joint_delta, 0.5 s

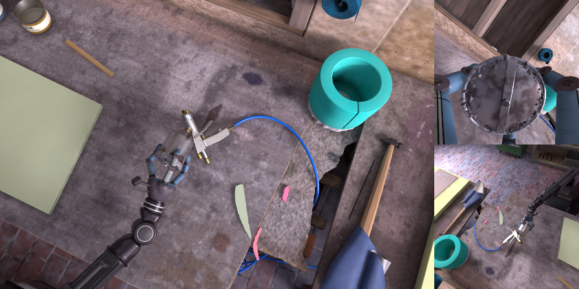R joints -70 113 117 116 -26 -33, 267 869 132, -6 98 19, 99 3 16, 74, tips 0 -48 146, 33 22 145, -37 29 146. Torso joints 305. Camera 526 609 1206, -13 30 -94, 91 42 0

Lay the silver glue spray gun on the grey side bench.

R473503503253548571484t499523496i472485488m529477490
